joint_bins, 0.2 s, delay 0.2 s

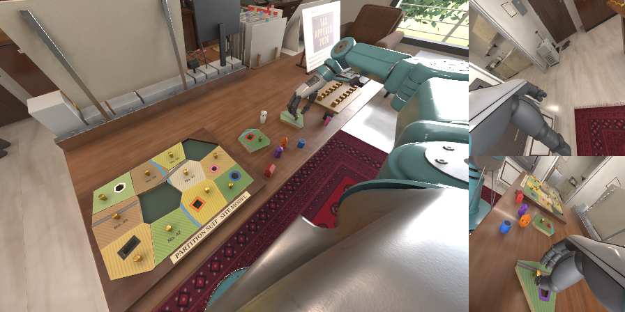R joints 90 84 -80 57 129 -86 -95, 446 -586 52, 0 0 -100, 43 90 0, 23, tips 15 28 125, 24 66 125, 6 66 125. L joints 119 145 -35 119 105 -113 13, 95 539 309, 0 0 -100, -78 -63 0, 96, tips 15 12 123, 21 -106 124, 4 -106 125. Torso joints 153. Base. Head -39 52. Camera 198 -47 437, 48 -39 -78, -63 -78 0

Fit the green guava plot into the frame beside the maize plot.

124 127 127 128 131 132 125 62 128 128 128 128 128 128 128 128 128 128 128 128 128 128 128 128 255 128 128 128 128 128 128 128 128 128 128 128 128 128 128 128
